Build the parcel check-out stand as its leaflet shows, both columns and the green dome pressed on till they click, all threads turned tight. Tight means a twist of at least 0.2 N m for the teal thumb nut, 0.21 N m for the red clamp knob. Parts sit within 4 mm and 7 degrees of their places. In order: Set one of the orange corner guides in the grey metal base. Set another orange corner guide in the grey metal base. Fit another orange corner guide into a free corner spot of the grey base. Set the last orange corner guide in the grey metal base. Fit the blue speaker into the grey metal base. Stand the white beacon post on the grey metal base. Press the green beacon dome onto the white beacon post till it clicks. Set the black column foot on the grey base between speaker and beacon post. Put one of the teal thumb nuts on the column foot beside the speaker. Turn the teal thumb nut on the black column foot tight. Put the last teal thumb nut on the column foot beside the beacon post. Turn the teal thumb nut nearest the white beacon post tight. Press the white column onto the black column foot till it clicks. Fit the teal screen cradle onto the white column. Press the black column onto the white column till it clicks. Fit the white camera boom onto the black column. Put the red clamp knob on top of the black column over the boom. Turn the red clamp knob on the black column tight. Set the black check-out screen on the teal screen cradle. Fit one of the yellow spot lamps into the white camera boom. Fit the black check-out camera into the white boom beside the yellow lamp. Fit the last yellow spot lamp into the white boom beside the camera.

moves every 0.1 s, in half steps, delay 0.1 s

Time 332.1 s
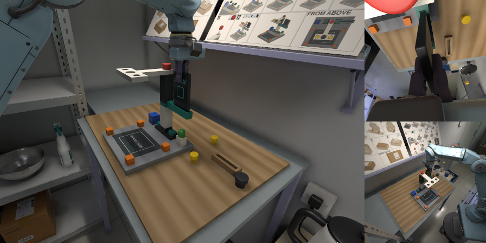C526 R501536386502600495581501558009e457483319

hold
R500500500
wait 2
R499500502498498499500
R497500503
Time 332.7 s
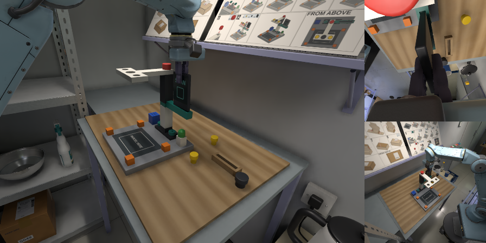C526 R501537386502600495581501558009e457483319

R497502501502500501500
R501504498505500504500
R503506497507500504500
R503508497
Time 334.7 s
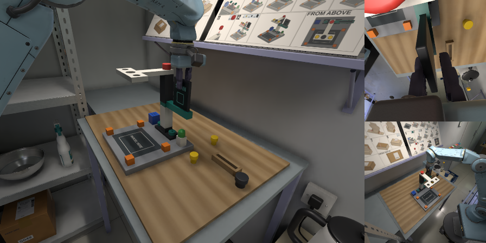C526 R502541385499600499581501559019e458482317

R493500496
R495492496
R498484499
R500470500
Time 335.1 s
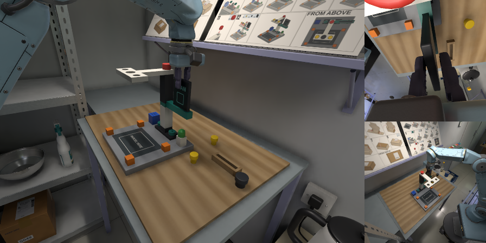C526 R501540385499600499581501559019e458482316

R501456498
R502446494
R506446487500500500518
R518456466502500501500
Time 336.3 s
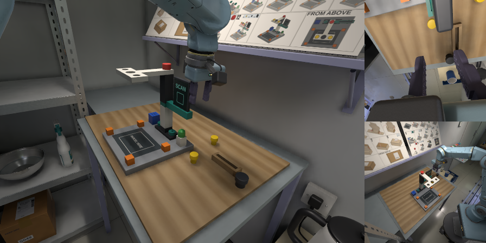C526 R511548364493600507581501558037e460477302

R505624491507500504500
R505614491505502504500
R504596493506502502500
R502568494504500501500
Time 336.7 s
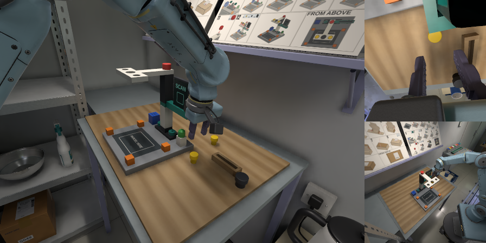C526 R512573362490599512581501558037e468482303

R501540496
R500518500502500501500
hold
hold
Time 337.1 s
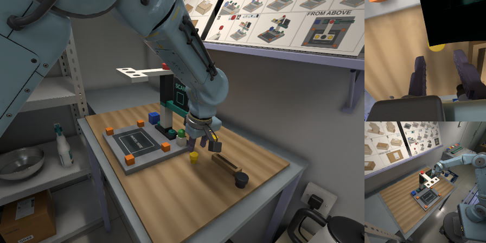C526 R512581362489598514581501558037e472485304

hold
R500518506
R499536510
R496542511
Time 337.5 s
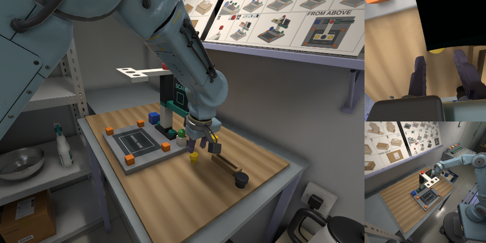C526 R512584362489598514581501558037e473486304

R495534509
R498524506
R501514504
R501506503
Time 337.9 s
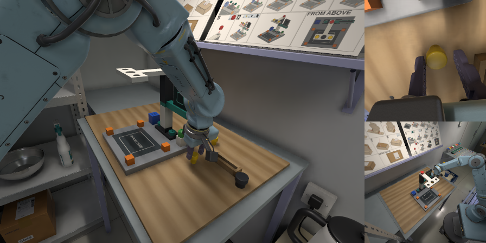C526 R511590364489598513581501558037e476489307

hold
hold
R500500500500500500463
hold
hold
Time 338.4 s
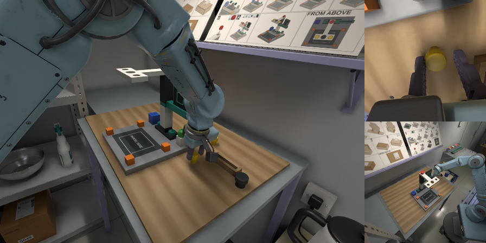C526 R511591364489598514581501558037e476490307

hold
hold
hold
hold
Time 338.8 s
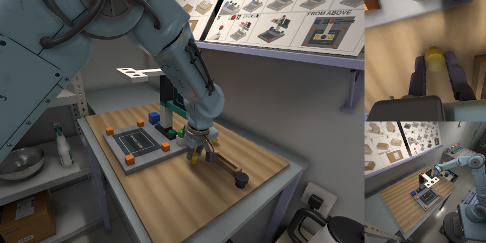C526 R511591364489598514581501558026e476490308

hold
R500494500
R500484500
R500464500
R500446500500502500500
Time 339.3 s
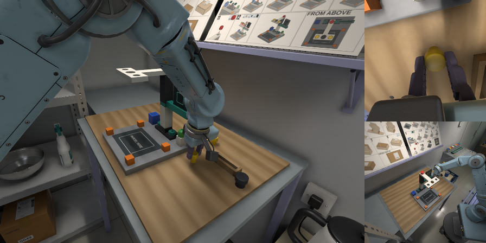C526 R511589364489598514581501558026e475489307

R500422500500504500500
R500402500500504500500
R498388499500506500500
R500386500500508500500
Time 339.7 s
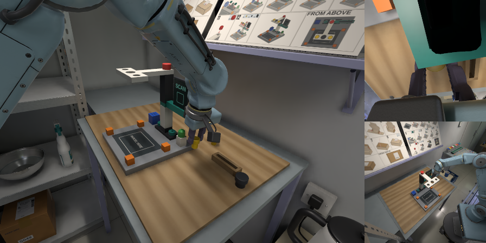C526 R511576364490598514582501557026e469483304

R499384502498508499500
R499384502497506501500
R497384501499506502500
R498386499500506500500
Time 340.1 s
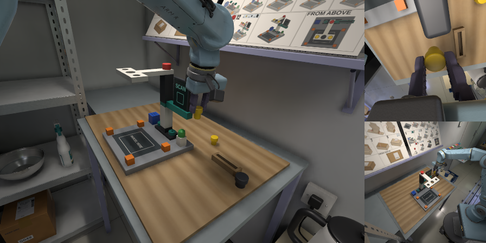C526 R511548365491599514586501552026e461477301

R497384501500506500500
R495388503500506500500
R484402505500508500500
R466418508500508500500
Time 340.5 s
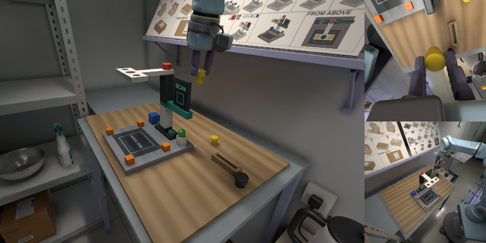C526 R511523365492599515588500547026e457475300

R438446515499506502500
R417470521499506502500
R399488526500506500500
R393500526500506500500
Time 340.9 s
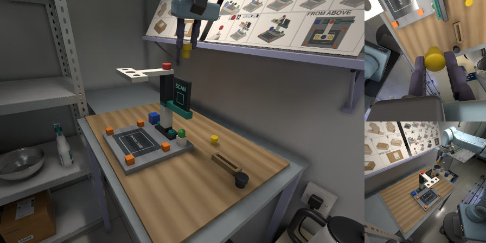C526 R498510368492599515590501543026e449471300

R395516525500508500500
R407530522500508500500
R425542517500506500500
R445548514500504500500
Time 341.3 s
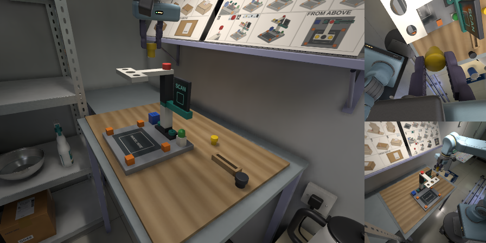C526 R477513373493599515593501538026e437467296

R466542508
R482528505502502501500
R493512502
hold
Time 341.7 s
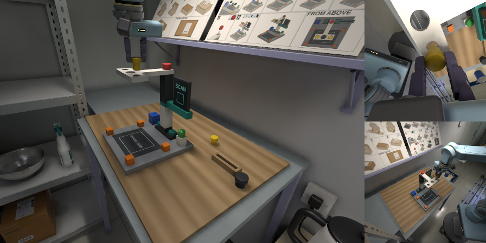C526 R468521376493599516594501535026e433466295

R500500500
hold
R500502500
R500506500
R500510500498500499500
R500510500
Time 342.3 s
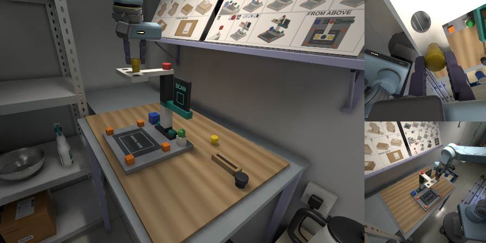C526 R468522376493599516594501535026e433466295

R500510500
R501512498
R500512500
R500512500
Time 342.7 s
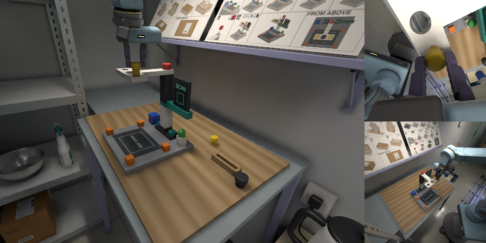C526 R468525375494599515594501535026e433466296

R500512500
R500510500
R500510500
R500512500
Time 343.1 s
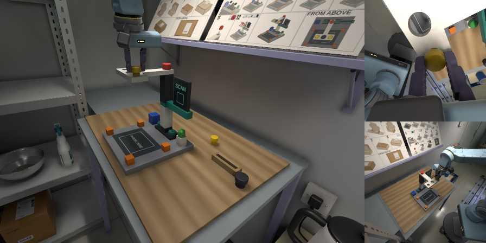C526 R468527376494599515594501535026e433466296

R500512500
hold
R500502500
hold
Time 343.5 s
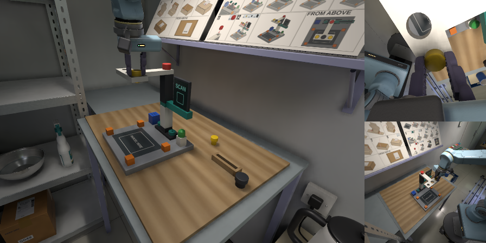C526 R468529376494599515594500535026e433466296

hold
R500500500500500500510
R500500500500500500506
hold
hold
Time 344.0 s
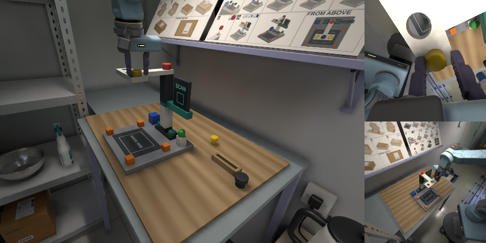C526 R468529376494599515594500535032e433466296

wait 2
R498500499
R496500499
R498494499
R501486498
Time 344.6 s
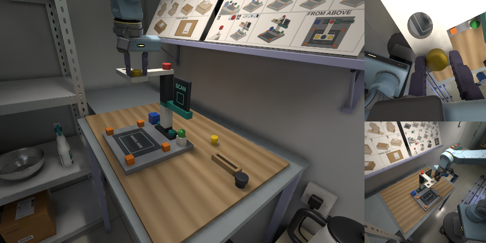C526 R467529375494599515594500535032e433466296

R501472498
R501462496
R511460493498500499500
R523466487498502499513
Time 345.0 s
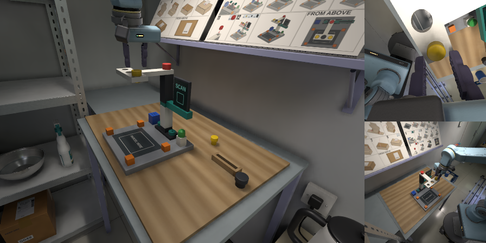C526 R467523375494599515594500535032e432466295

R545490479497504501500
R562516472496506501500
R580540467496508501500
R590556462494508498500
